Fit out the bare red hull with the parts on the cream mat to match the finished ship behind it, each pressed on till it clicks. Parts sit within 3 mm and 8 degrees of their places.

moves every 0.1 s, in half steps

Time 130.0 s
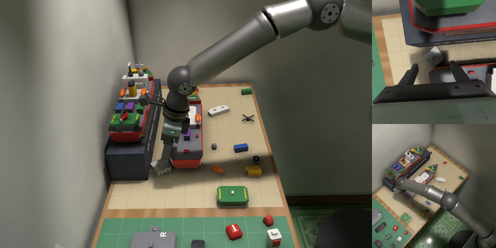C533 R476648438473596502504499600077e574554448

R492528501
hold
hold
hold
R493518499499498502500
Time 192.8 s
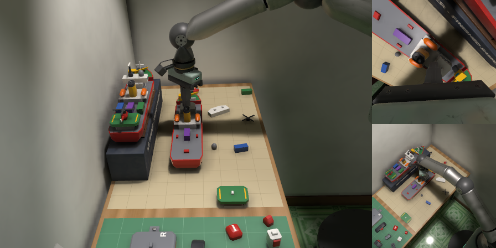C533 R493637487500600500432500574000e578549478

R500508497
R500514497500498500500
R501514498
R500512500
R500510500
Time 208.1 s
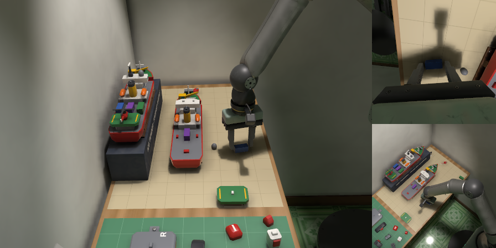C533 R534659457500600500402500482048e589530473

R500524500500500500500
R502512501
R500504500
hold
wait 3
R500500500500500500495
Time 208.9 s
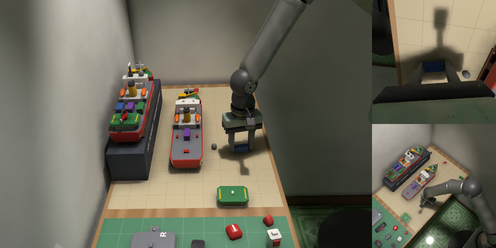C533 R534662457500600500402500482048e588532472

hold
R500500500500500500495
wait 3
R500500500500500500495
hold
hold
R499472502
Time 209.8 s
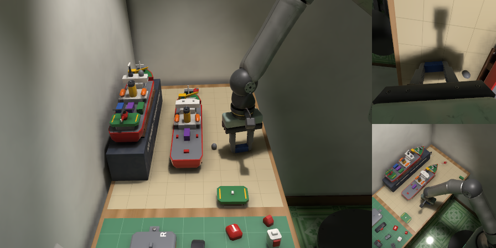C533 R534661457500600500402500482042e588532472

R496440502500504500500
R485422503500518500500
R468420502501532498500
R453436503501546498500
R448460504500554500500
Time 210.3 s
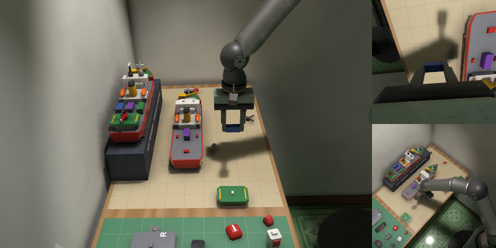C533 R526642457500600500401500511042e594525471

R445480507500558500500
R444488506500558500500
R444494506500558500500
R444500506500558500500
R444502506500558500500
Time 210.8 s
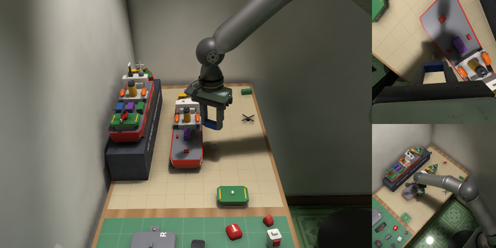C533 R512640459501600500419501558042e587532466

R444502506502558501500
R444500506502558501500
R444500506500558500500
R444500506500558500500
R444502506502558501500
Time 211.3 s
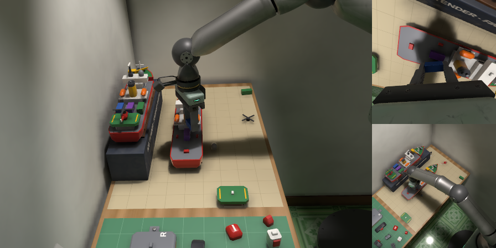C533 R496640460501600500462501593042e578545462

R445502507502556501500
R448508507499554502500
R463524504499538502500
R480540502502520501500
R492528501500510500500
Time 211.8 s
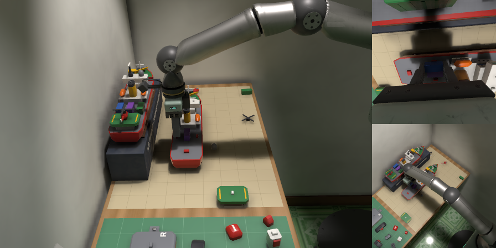C533 R485646461501600500503500600042e571560460

hold
R500500503
R500500500
R500502500502498501492
R500504500
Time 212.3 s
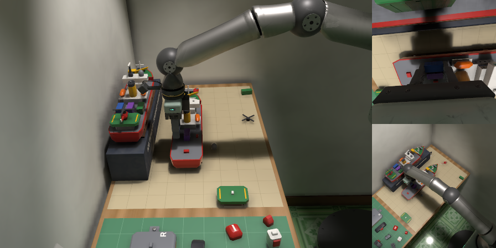C533 R484646461500600500503500600041e571561460

R502508501500498503500
R502510501
R500508500
R500510500
R500510500
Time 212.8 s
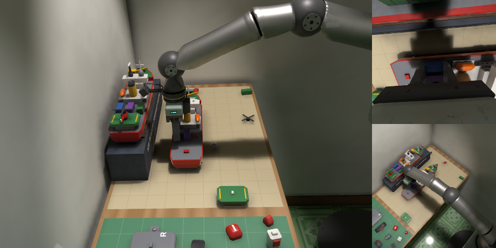C533 R484648462499600500502500600041e571561460

R500508500
R500508500
hold
hold
R500512500
R500520500
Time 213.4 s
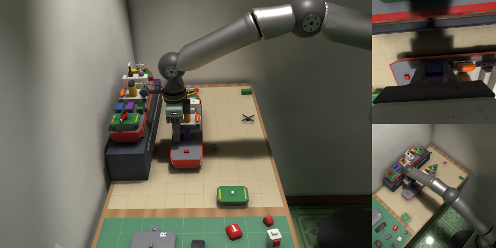C533 R485649462499600500502500600041e571562460

R500526500
R500532500
R500536500
R499538502
R500540500
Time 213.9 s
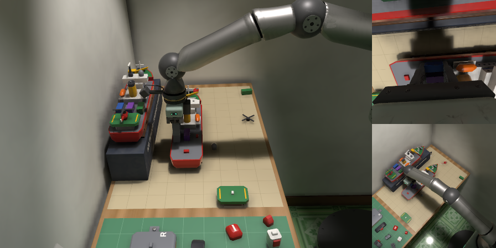C533 R485650461499600500503500600042e570562460

hold
hold
R500524500
R500510500
R500502500
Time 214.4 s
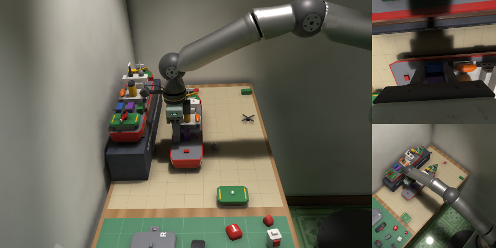C533 R484650461499600500503500600041e571562460

R500496500
hold
hold
R500496500501500498510
hold
hold
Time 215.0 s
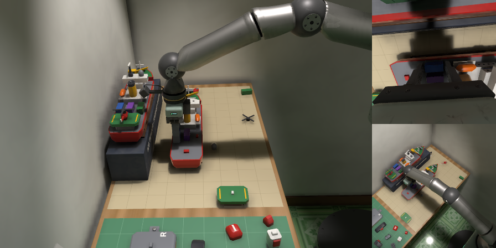C533 R484649461499600501503499600051e571561459

hold
hold
hold
R502472501
R502440504500502500500
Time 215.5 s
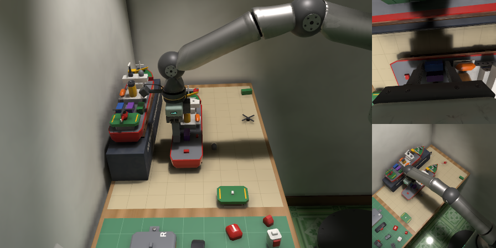C533 R485647462499600501503499600051e571560459

R510418513500506500500
R520414524498512499500
R526408534498516499500
R531410541500518500504
R541422551500524500500
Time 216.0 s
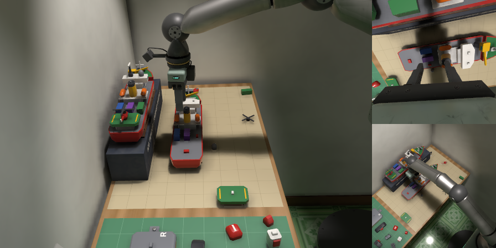C533 R490623469499600500514500599055e578544462

R551436561500530500500
R559458573498536499500
R564478577500538497500
R565492581501538498500
R565498581500540500500
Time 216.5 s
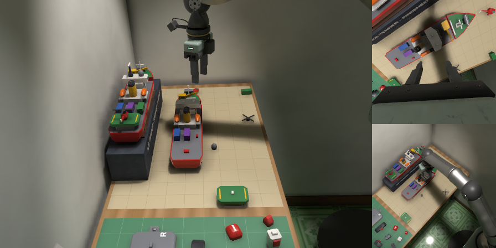C533 R506613489500600500546500589055e591528469

R564500583500540500500
R564500583498540499500
R567500580498540499500
R567500583501538498500
R567500583501538498500
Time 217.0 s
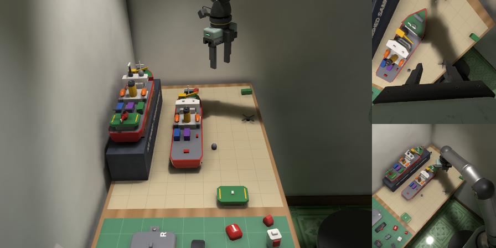C533 R524613512500600500576500565055e600520475

R565502581500540500500
R565506581500540500500
R564514580498538499500
R559534573500536500500
R552554566501532498500
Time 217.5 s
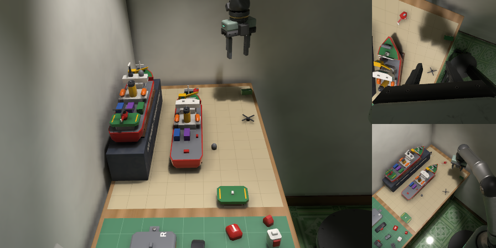C533 R542617534500600500595500532055e604518482

R543574552501524498500
R533590542500520500500
R528596533500516500500
R521596528500512500500
R520586524500510500500
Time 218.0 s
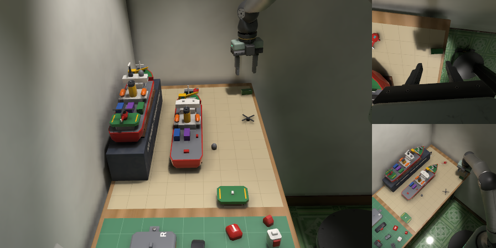C533 R551641546501600499599500514055e598528492

R516568518500510500500
R508538509
R502512501
R500500500502500501500
hold
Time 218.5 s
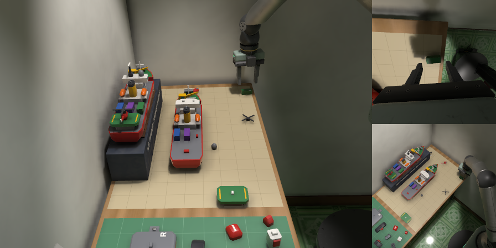C533 R553650548500600499600500510055e595532495

hold
R498518499
R498536499500498500500
R499542502
R502538501500498500493
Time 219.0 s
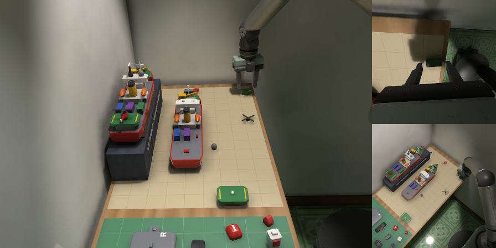C533 R552655548500600500599500511055e593536497

R500530500
R498524499
hold
R500504500
hold
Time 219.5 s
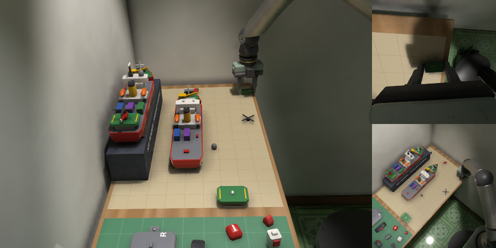C533 R552662548500600500599500511048e592539498

hold
R500500500500500500495
hold
R500500500500500500495
hold
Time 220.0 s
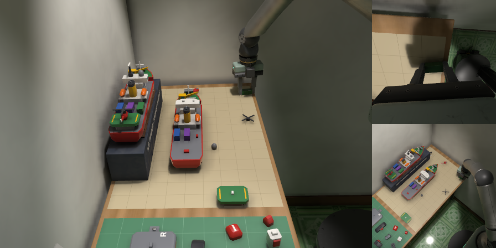C533 R552662548500600500599500511042e592539498

R500498500500500500495
hold
R500500500
hold
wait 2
R498472499
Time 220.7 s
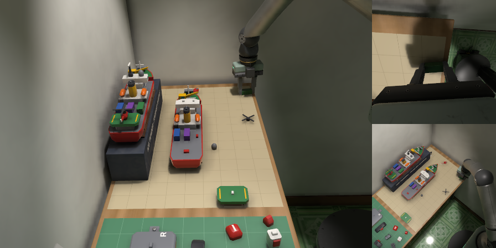C533 R552661548500600500599500511042e592539498

R495448491500496500500
R479450462500484500500
R462468436500470500500
R450478419500462500500
R447482416500460500500
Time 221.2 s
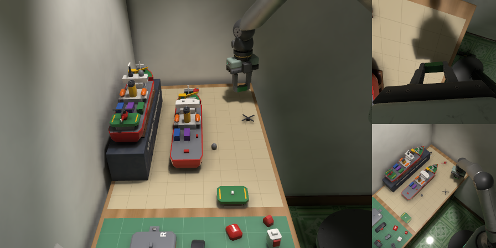C533 R545651536500600500595500531042e594531490

R445488415500460500500
R445488415500460500500
R448486414500460500500
R448486414500460500500
R447488413500458500500
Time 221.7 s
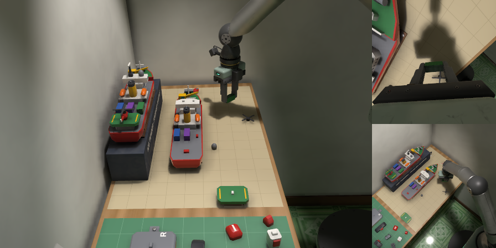C533 R529647509500600500573500568042e591530479

R447488413500458500500
R448488414500460500500
R448486414500460500500
R445486415499460502500
R447486416499460502500
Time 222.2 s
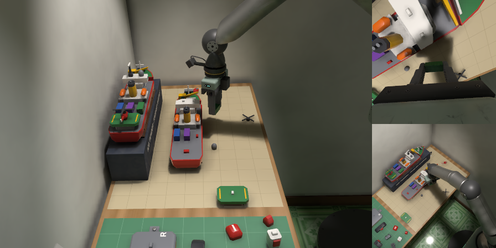C533 R515643485500600500542500591042e587532470

R448488414500460500500
R447488413500460500500
R447490416500460500500
R452496423500464500500
R469516446500476500500
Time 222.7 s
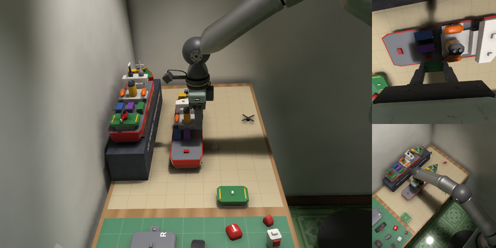C533 R502641464500600500509500600042e582539461

R486534473500488500500
R493526492499494502500
R497508497499498502500
hold
hold
R499506502500500500492
